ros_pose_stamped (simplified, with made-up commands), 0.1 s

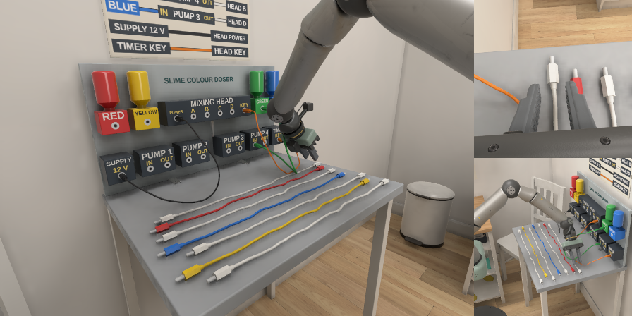R 620 -259 49, 0 -67 -74, -100 -1 0, 26. Camera 127 422 287, 76 -58 -28, -61 -79 -4
pose: {position: {x: 0.6199, y: -0.2590, z: 0.0486}, orientation: {x: 0.663, y: -0.657, z: 0.254, w: 0.253}}
gripper: {position: 0.0265}

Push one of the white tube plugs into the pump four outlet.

pose: {position: {x: 0.6210, y: -0.2662, z: 0.0404}, orientation: {x: 0.664, y: -0.656, z: 0.254, w: 0.253}}
gripper: {position: 0.0236}
